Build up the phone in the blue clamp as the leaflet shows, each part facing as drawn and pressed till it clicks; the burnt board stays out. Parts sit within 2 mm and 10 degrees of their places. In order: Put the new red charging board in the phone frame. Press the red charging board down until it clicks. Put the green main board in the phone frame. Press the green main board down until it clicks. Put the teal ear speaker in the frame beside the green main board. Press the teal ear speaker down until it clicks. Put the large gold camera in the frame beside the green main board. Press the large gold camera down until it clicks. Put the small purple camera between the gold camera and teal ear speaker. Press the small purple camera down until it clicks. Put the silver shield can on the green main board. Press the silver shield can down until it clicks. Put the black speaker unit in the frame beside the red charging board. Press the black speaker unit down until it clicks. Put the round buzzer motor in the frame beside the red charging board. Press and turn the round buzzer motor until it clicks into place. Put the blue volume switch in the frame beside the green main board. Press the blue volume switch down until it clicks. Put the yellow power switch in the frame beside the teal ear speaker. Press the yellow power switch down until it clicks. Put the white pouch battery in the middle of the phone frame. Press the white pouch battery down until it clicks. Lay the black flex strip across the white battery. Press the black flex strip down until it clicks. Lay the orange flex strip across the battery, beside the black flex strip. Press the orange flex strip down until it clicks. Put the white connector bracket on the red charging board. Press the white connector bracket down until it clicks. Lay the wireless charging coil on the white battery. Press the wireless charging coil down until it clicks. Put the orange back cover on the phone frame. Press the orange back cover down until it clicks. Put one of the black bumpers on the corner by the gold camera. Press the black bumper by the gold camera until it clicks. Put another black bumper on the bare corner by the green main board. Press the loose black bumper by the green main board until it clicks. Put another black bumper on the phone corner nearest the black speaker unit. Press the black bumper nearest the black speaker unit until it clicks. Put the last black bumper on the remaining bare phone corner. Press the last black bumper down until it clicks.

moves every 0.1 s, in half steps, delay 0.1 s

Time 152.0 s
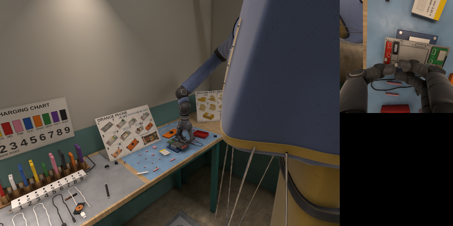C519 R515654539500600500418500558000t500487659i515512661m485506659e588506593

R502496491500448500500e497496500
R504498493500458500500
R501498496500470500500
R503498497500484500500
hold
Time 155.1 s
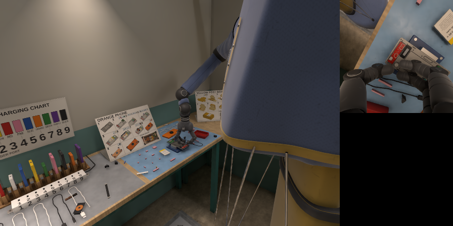C519 R515655538500600500404500528009t500483659i515516661m485513660e587507593

Rm500502500
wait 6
R501490498
R500486497
R488486495
R476492495
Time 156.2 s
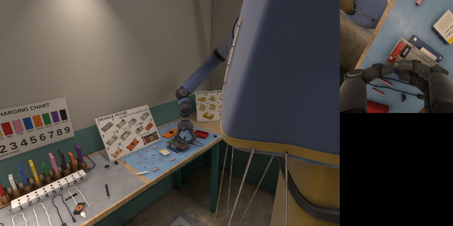C519 R515654538500600500404500528009t500483659i515515660m485515660e587506593

R477498496
R487504497
R498510496
R501514496
R503514497
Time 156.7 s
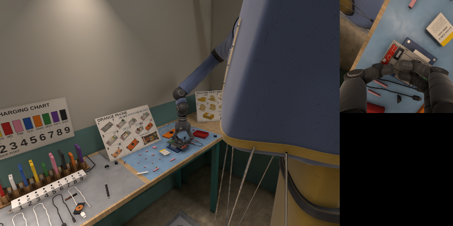C519 R511655537500600500404500528008t500484658i515515660m485515660e584508593

R500516497
R498514499
Rt500498503
R498504499t500498504
R498496499t500498505
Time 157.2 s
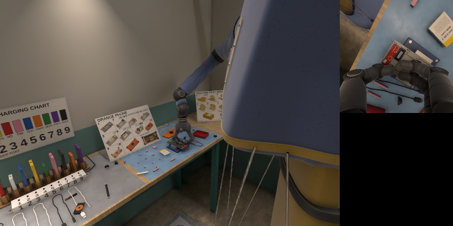C519 R512656537500600500404501528008t500485656i515515660m485515659e583509593

R498486499t500497505
R500480497
R503482497t500499501
Rt500501498
hold
